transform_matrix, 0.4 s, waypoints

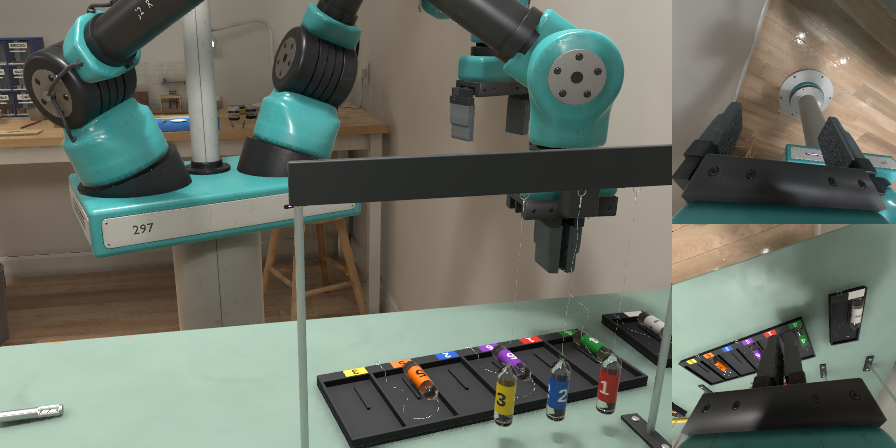R 684 160 94, 0 1 -100, 38 92 1, 6. L 420 298 182, 0 0 -100, 0 -100 0, 94. Camera 1114 -333 329, -84 45 -31, 47 88 -1
right matrix: -0.924 0.381 0.004 0.684 0.381 0.924 0.006 0.160 -0.002 0.008 -1.000 0.094; gripper: 0.006
left matrix: 1.000 0.000 0.000 0.420 0.000 -1.000 0.000 0.298 0.000 0.000 -1.000 0.182; gripper: 0.094

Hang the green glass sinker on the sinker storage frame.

right matrix: -0.651 0.750 0.116 0.698 0.754 0.656 -0.014 0.182 -0.087 0.078 -0.993 0.146; gripper: 0.007
left matrix: 1.000 0.000 0.000 0.420 0.000 -1.000 0.000 0.299 0.000 0.000 -1.000 0.182
